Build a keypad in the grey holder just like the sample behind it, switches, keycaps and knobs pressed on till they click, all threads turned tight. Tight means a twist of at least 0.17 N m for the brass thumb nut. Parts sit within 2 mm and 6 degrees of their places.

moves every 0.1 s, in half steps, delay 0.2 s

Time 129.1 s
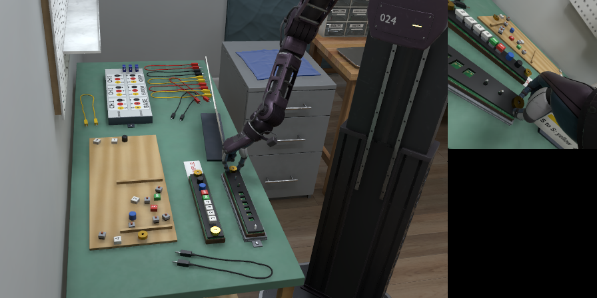C534 R522718551500600500400500493010t511522604i514553605m506537559r492534553l482533548e565621590

R501500496500594500500m500500497r500500498l501501498e531542430
R500500494503594499500
R499500496501594498500t505515496m500500498r500500498l500500498
R499500496500594500500
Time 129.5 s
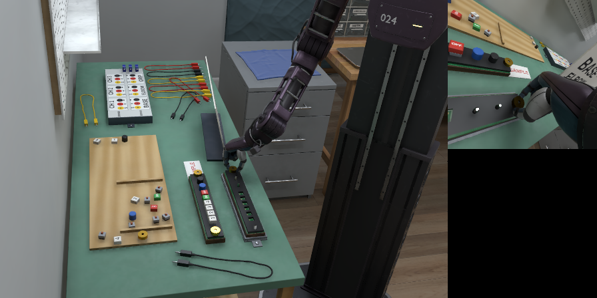C534 R523718552500600499417500556010t511523604i514553605m506537556r492534551l483533546e574629578

R499500496500588500500m500501498r500501498l500500498
R499500496502558501500
hold
hold
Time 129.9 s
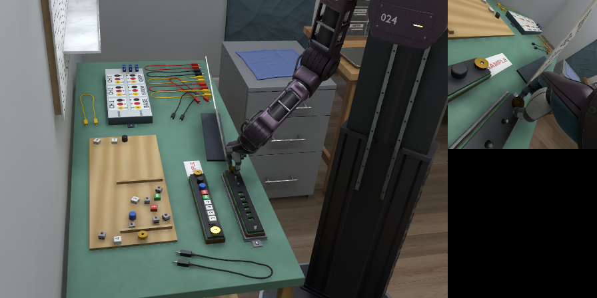C534 R523718551500600500468500595010t511523604i514553605m506537554r492534549l482533544e575636563

Rt505514496r499501499l500501500
hold
R499500496500494500500t502507498i500493498
R499500496500484500500t499500500i500499500r501499501l500499500
